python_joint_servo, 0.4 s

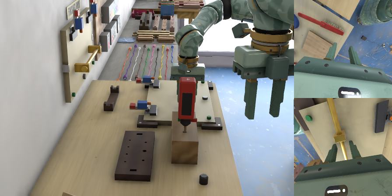R joints 107 59 -108 116 -119 92 -51, 448 -274 50, 0 1 -100, 98 -18 0, 38. L joints 139 63 -105 106 -116 132 -91, 439 341 279, 0 0 -100, -100 -9 1, 38. Torso joints 270. Base. Camera 732 1015 593, -11 -92 -38, -99 11 0
right.servo_j([1.871, 1.033, -1.883, 2.028, -2.080, 1.605, -0.884])
right.gripper.move(0.038)
left.servo_j([2.422, 1.108, -1.827, 1.843, -2.033, 2.307, -1.580])
left.gripper.move(0.038)
torso.move(0.270)
base.move(0.000, 0.000, 0.000)

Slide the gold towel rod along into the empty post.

right.servo_j([1.892, 1.106, -1.901, 2.034, -2.090, 1.623, -0.958])
base.move(0.000, 0.000, 0.001)
